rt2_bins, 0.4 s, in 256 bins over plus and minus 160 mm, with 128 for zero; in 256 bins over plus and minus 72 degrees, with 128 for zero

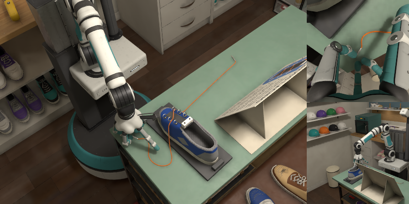R 501 -135 20, 0 0 -100, -8 -100 0, 18, tips 0 -17 132, 111 -36 131, 10 13 132, -10 14 132, -109 -35 133. Base. Camera 1087 -420 1114, -48 33 -81, 66 75 -8

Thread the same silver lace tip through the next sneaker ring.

0 124 123 145 128 128 169 225 128 128 128 129 128 127 128 128 128 128 128 128 128 128 128 128 128 128
